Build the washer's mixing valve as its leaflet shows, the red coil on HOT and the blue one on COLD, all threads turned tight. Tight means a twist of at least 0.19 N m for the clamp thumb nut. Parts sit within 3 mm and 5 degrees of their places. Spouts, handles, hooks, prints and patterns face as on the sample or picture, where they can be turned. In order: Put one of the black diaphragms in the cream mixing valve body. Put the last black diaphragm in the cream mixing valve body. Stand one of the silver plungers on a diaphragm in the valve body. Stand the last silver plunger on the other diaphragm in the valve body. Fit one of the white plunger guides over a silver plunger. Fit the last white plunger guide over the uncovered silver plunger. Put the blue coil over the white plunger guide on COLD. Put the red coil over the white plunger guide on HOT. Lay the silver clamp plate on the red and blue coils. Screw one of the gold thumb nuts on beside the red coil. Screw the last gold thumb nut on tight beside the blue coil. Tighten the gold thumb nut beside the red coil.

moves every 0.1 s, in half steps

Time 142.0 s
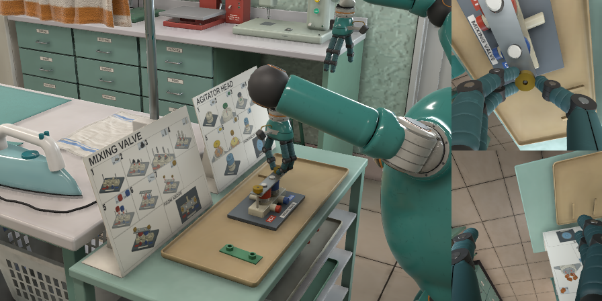C524 R594621699500600500439500420126t500425646i512574647m488574647e666578687 L539677616501600497437503578019t500518645i512483646m488483646e525595548

L502500500500612502500e496508500
L502500498500612502500
L502500498500612500500
L500500498498610500500
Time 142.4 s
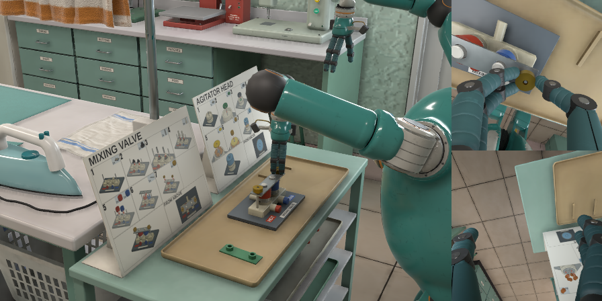C524 R594621699500600500439500420126t500425646i512574647m488574647e666579688 L540677616498600497525503597019t500519645i512483646m488483646e524598547

L500500498500610500500e496508494
L500500496500612502500
L498500496500612502500
L498500496498612502500
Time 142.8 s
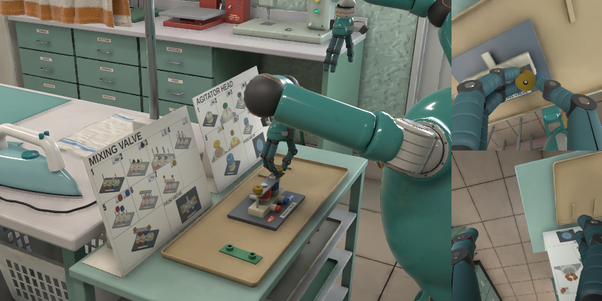C524 R594621699500600500439500420126t500425646i512574647m488574647e666579688 L540677616497600500587503549019t500519645i512483646m488483646e523600546

L498500496498612500500e496508490
L496500498500610500500
L496500498500610502500
L496500498500610502500
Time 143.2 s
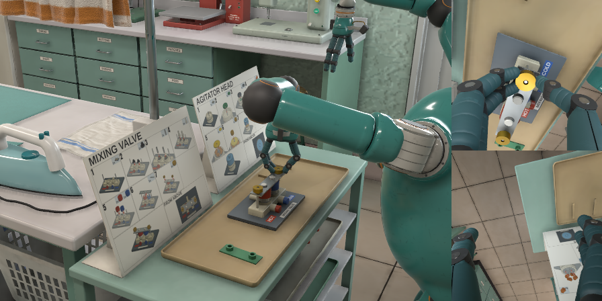C524 R594621699500600500439500420126t500425646i512574647m488574647e666579688 L540677616497600502598503479019t500519645i512483646m488483646e522603544

L496500498498612502500e496508490
L494500498498608500500
L496500498500594500500
L496500500500572500500
